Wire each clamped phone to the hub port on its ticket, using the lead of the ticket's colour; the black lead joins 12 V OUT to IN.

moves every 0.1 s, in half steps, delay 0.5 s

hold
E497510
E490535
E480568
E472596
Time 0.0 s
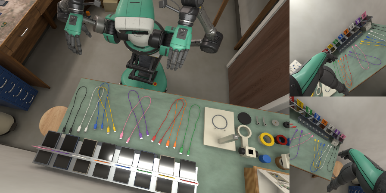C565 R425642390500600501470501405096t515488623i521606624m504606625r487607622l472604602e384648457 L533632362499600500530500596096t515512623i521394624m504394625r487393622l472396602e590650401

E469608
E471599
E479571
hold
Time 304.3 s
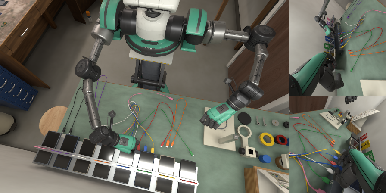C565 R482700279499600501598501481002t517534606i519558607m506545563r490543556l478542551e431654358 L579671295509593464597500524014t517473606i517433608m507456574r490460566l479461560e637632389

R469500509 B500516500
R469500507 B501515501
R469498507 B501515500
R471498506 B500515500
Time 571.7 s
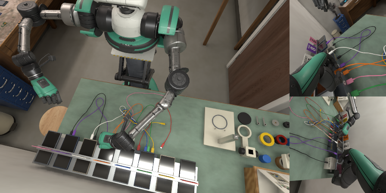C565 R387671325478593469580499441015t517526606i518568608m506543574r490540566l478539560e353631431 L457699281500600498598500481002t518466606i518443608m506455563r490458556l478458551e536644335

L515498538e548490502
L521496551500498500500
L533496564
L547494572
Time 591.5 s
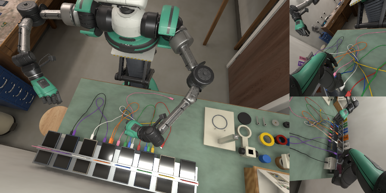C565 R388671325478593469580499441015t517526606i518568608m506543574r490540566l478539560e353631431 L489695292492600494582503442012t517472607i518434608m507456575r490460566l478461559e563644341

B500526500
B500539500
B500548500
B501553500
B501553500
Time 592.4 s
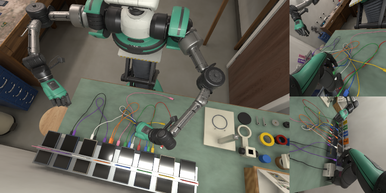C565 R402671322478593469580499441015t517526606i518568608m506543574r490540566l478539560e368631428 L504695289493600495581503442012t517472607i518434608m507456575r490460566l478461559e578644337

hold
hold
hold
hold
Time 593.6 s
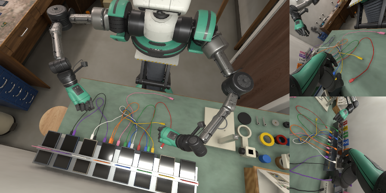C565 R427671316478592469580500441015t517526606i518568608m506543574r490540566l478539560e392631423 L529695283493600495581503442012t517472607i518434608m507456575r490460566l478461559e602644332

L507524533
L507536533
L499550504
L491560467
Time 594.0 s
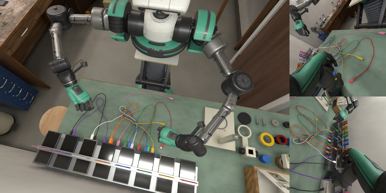C565 R427671316478593469580499441015t517526606i518568608m506543574r490540566l478539560e392631423 L528695284493600495581503442012t517472607i518434608m507456575r490460566l478461559e602644332

L486558444
L484546438
L487540450
L490540465
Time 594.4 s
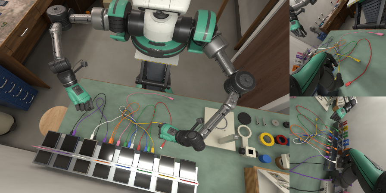C565 R427671316478593469580499441015t517526606i518568608m506543574r490540566l478539560e392631423 L529699289493600495581503442012t517472607i518434608m507456575r490460566l478461559e607646335

L496534480498500500500e466506493
L498524492e483502498
L500512498
hold
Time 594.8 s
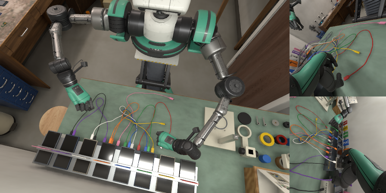C565 R427671316478593469580500441015t517526606i518568608m506543574r490540566l478539560e392631423 L527712280493600495581503442012t517472607i518434608m507456575r490460566l478461559e595652331

hold
hold
L508510508495500505500
L514524515490500508500
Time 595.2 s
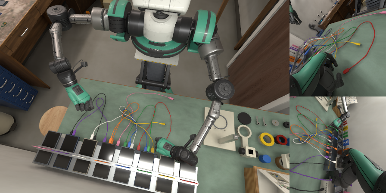C565 R427671316478593469580499441015t517526606i518568608m506543574r490540566l478539560e392631423 L526719275493600495581503442012t517472607i518434608m507456575r490460566l478461559e587654330

L514536515490500508500
L508540510493502506500
L503538505
L500530502
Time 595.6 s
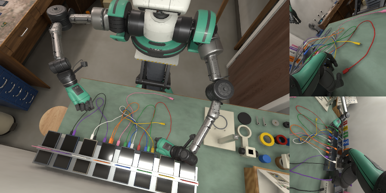C565 R427671316478593469580499441015t517526606i518568608m506543574r490540566l478539560e392631423 L526720275493600495581503442012t517472607i518434608m507456575r490460566l478461559e587654330

L500516500
hold
hold
hold
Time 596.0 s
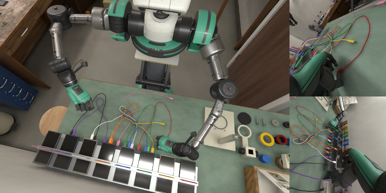C565 R427671316478592469580499441015t517526606i518568608m506543574r490540566l478539560e392631423 L528727277488599488581503441012t517472607i518434608m507456575r490460566l478461559e594658333

L500504502t500498500i500502500
Lt500495500i500505500
L502504502
Li500504501
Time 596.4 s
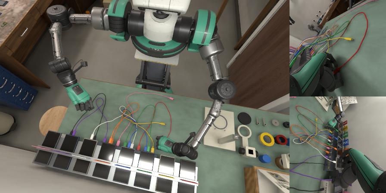C565 R427671317478592469580499441015t517526606i518568608m506543574r490540566l478539560e392631423 L528730277487598488581503441012t517472606i518434608m507456575r490460566l478461559e593659333

Li500504501
Lt500499501i500504501
Lt500498500i500505500
Lt500499500i500500501
Lt501497498i501503498m500500499
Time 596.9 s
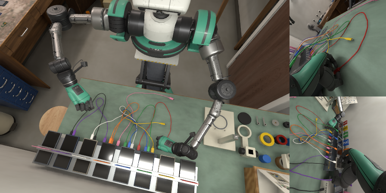C565 R427671316478593469580499441015t517526606i518568608m506543574r490540566l478539560e392631423 L528730277487598488580503441008t517469606i518437607m507456575r490460566l478461559e593659333

Lt501493496i501507496m500500497r500500497l501499498
Lt501490495i502510495
Lm500500497r500500497l501499497
L502500500t501490495i502511495m500500497r500500497
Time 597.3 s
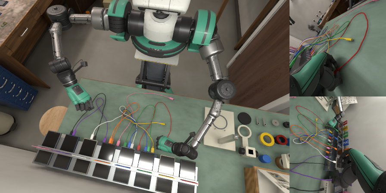C565 R427671316478592469580499441015t517526606i518568608m506543574r490540566l478539560e392631423 L528730278487598488580503441003t517467606i518441608m507456575r490460566l478461559e593659333

L502490502t501489495m500500497l500500498
L502478502500498500500m500500497r500500497l500500498
L504458501500496500500t501492496i502508496m500500497r500500497l500500498
L507444503500494500500t501495498i501505498m500500497l500499498e533470501
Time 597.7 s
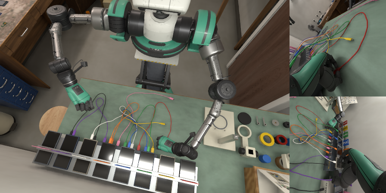C565 R427671316478593469580499441015t517526606i518568608m506543574r490540566l478539560e392631423 L528730278487598488580503441002t518466605i518442607m507456572r490460563l479461558e593659333

L516430507500488500500m500500497r500499497l500499498
L525420513500482498500m500500497l500499498
L549418516500476498500l500499498
L569422514500472498500i501506497m500499498r499499499
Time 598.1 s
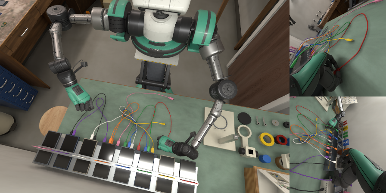C565 R427671316478593469580499441015t517526606i518568608m506543574r490540566l478539560e392631423 L528729278488598488581503441001t518466606i518442608m507456569r490460561l479460556e594659333

L584430500500470498500t500493497
L589436486500472498500t500492496i501508496r499498499e562464540
L587444475502474498500t501491495i502509495e544470531
L575458469502478498500t501490494i502510494e527478521
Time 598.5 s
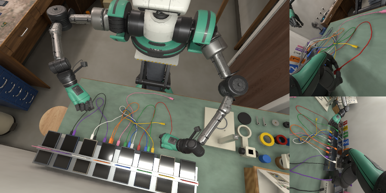C565 R427671316478593469581499441015t517526606i518568608m506543574r490540566l478539560e392631423 L532714279489598486586502449002t518466606i519442608m507456565r491459557l479459552e605652335

L543490462500484500500t501491495i502509495
L507520457500492500500t501495498i501505497
L489534457
L485530460500498498500
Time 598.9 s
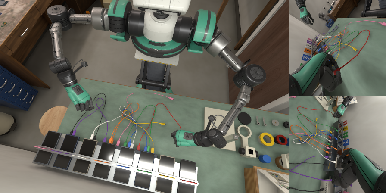C565 R427671316478593469581499441015t517526606i518568608m506543574r490540566l478539560e392631423 L549698280494598483595501468002t517466606i518442608m507455563r490458556l478458551e621644344

L489520468t501493497i501506497
L493512479t500495498i500505498
L498506490
Li500505497
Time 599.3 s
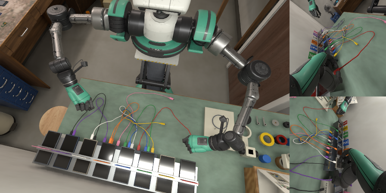C565 R427671316478592469580499441015t517526606i518568608m506543574r490540566l478539560e392631423 L559695272496598483598501480002t518466606i519443608m507455563r490457556l478458551e622643345

L500500500
hold
hold
L499498496502502500500
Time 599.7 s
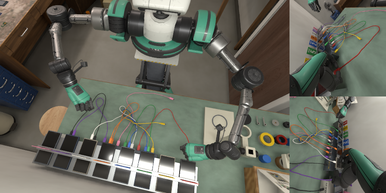C565 R427671316478593469580499441015t517526606i518568608m506543574r490540566l478539560e392631423 L557700265497599483598500481002t518466606i519443608m507455563r490457556l478458551e615645340

L498494492506504501500
L496494491
L496496493504500499500
hold
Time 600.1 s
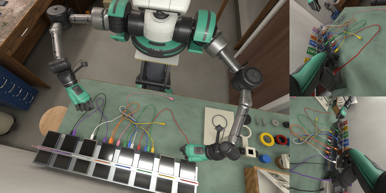C565 R427671316478593469580499441015t517526606i518568608m506543574r490540566l478539560e392631423 L557700264497598483598500481002t518466606i518442608m507455563r490457556l478458551e615645340

L500498498
hold
hold
hold
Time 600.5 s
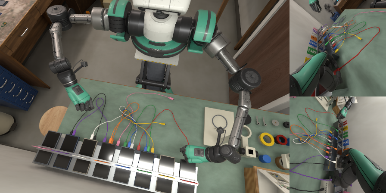C565 R427671316478593469580499441015t517526606i518568608m506543574r490540566l478539560e392631423 L556700263496599486598501479002t518466606i518442608m507455563r490457556l478458551e612645338

L502500500
hold
L502500498
L499500496
L499498494
L499498494
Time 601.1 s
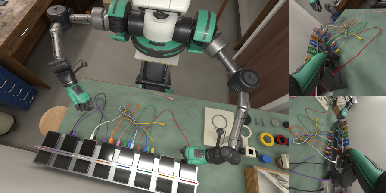C565 R427671316478593469580499441015t517526606i518568608m506543574r490540566l478539560e392631423 L556699263497599487598500479002t518466606i518442608m507455563r490457556l478458551e611645337

hold
Lt500494497i501506497
L500500498t501493496i502507496
Lt501491496i502508496
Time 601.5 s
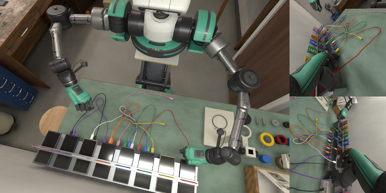C565 R427671316478593469580499441015t517526606i518568608m506543574r490540566l478539560e392631423 L556700262497599487598500480002t518466606i518442608m507455563r490457556l478458551e610645337

Lt501490495i502509495
Lt500494497i500506497
Lt500495498i500505498
Li500505497
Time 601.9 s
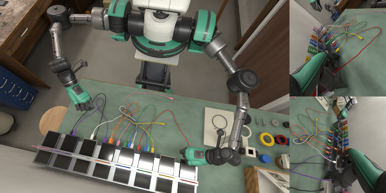C565 R427671316478592469580499441015t517526606i518568608m506543574r490540566l478539560e392631423 L556699262497599487598500479002t518466606i518442608m507455563r490457556l478458551e610645336

L500500500t500493497i501507496
Lt500492496
Lt500491495i502509495
L500500498t500492496i502508496
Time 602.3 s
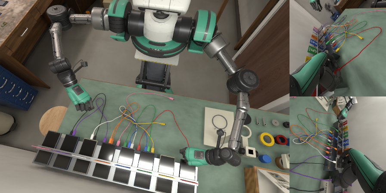C565 R427671316478593469580499441015t517526606i518568608m506543574r490540566l478539560e392631423 L556699261497599487598500479002t519466606i519443608m507455563r490457556l478458551e610645336

L499498496t500493497i501507496
L497498497t500495498i501505497
Lt500493497i501506496
L499500496t500492496i502508496
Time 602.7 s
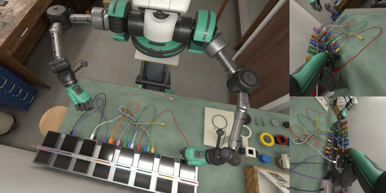C565 R427671316478593469580499441015t517526606i518568608m506543574r490540566l478539560e392631423 L556699262497599487598500479002t518466606i518443608m507455563r490457556l478458551e610645336

Lt499491495i501509495
Lt499490495
Lt500489494i502511494
L501500496
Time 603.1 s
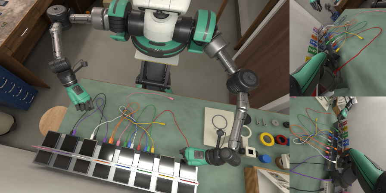C565 R427671316478592469580499441015t517526606i518568608m506543574r490540566l478539560e392631423 L556699261497599487598500479002t519466606i518443608m507455563r490457556l478458551e609645336

hold
Lt500488494
hold
hold
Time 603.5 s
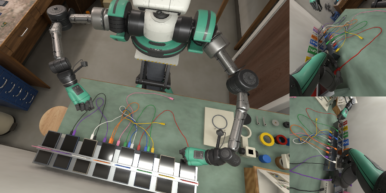C565 R427671316478592469580499441015t517526606i518568608m506543574r490540566l478539560e392631423 L555699261497599487598500479002t519466606i518443608m507455563r490457556l478458551e609645336

hold
hold
hold
hold
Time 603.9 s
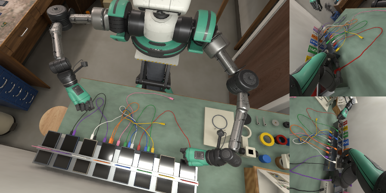C565 R427671316478592469581499441015t517526606i518568608m506543574r490540566l478539560e392631423 L556699261497599487598500480002t519466606i523443608m507455563r490457556l478458551e609645336

hold
L496500499500496502500t501486493i498512492
L496500499501492504500t502480489i499517488
L496500499501490504500t502480488i500518487
L499500494500490502500t503478487i503519487
L500500492500492502500
L500500492500492502500
L502502491
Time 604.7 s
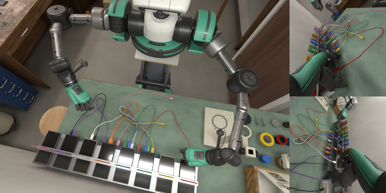C565 R427671316478592469580499441015t517526606i518568608m506543574r490540566l478539560e392631423 L556699261496599487598501482002t518466606i521443608m507455563r490457556l478458551e609645336

L502502491
hold
L503500493
hold
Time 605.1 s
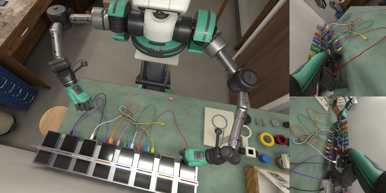C565 R427671317478592469580499441015t517526606i518568608m506543574r490540566l478539560e392631423 L555699261495599487599503488001t520465607i519443609m507455563r490457556l478458551e611646337

Lt500480487i505520485
L503502495
hold
hold
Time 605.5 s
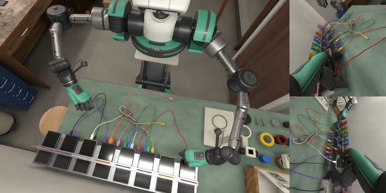C565 R427671317478592469580499441015t517526606i518568608m506543574r490540566l478539560e392631423 L555699260495599487599503489001t521465607i518442609m507455563r490457556l478458551e611646337

hold
hold
hold
hold
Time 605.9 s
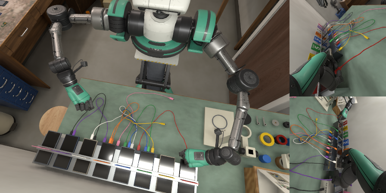C565 R427671317478592469580499441015t517526606i518568608m506543574r490540566l478539560e392631423 L555699260495599487599503489001t521465607i518442609m507455563r490457556l478458551e610646337

L503502495500508500500t499480487
L503500495500518500500
L505500493500522500500
L504500491500520500500
L504500489500512500500
L504500489500506500500
L504500489
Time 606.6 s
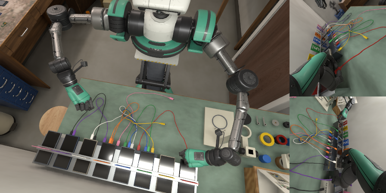C565 R427671317478592469580499441015t517526606i518568608m506543574r490540566l478539560e392631423 L555699260494599487599503485001t521465607i518442609m507455563r490457556l478458551e610646336

hold
Lt498480487i505521484
hold
hold
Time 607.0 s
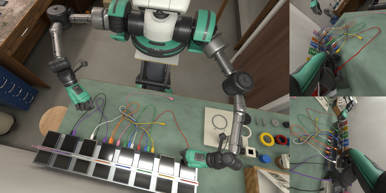C565 R427671317478592469580499441015t517526606i518568608m506543574r490540566l478539560e392631423 L555699260493599488596503473001t521465607i518442609m507455563r490457556l478458551e604646334

L503500493t498489494i502512493
L501500496t499500500i500501500
L502500498t500501500i500499500e504492499
L500500500500500500500t500502500i500498500
L500498502t500503500i500498500
L501494506t500503500i500498500
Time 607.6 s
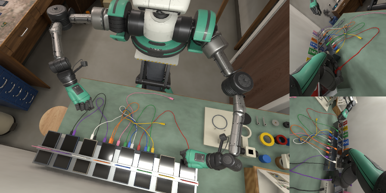C565 R427671317478592469580499441015t517526606i518568608m506543574r490540566l478539560e392631423 L555699259493599488596503472001t521465607i518442609m507455563r490457556l478458551e603646333

L502486510t499507501i499492499m500501504r500501504l501502502
L501478514t498504500i499494499m500502507l501502503
L499474523500494500500t497503499m500502507r500502507l500502505
L495474532500486500500t498500499m500500506l500501504
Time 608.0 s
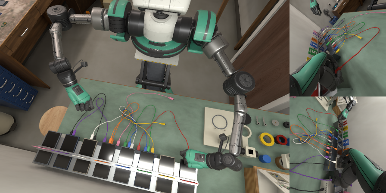C565 R427671316478593469580499441015t517526606i518568608m506543574r490540566l478539560e392631423 L555699259493599487596503472004t521466607i518440609m507455563r490457556l478458551e604645333

L489484541500476500500i500501500m500499505r500500503
L482498547502466500500r500500502l501500502
L478510550502458500500r500500502
L476518550502452500500l500500502
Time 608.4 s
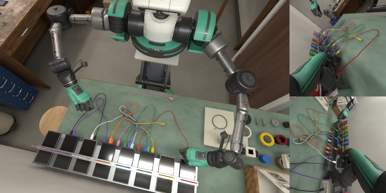C565 R427671316478593469580499441015t517526606i518568608m506543574r490540566l478539560e392631423 L555696261493599487596503472012t519472607i517434608m507457568r490458559l479460554e607644335

L476520548502448502500r500500502l500500502
L475520546502448502500e534486531
L475520546502446502500
L477520544502446502500
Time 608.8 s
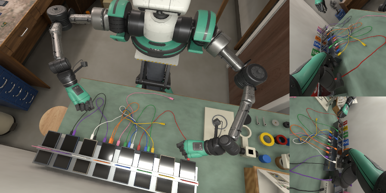C565 R427671316478593469580499441015t517526606i518568608m506543574r490540566l478539560e392631423 L552694270496599487600503493012t518472606i517434608m507456574r490459564l479461558e618643342

L477520544502446502500
L477518542502444502500
L478518542502444500500
L478518542500444500500
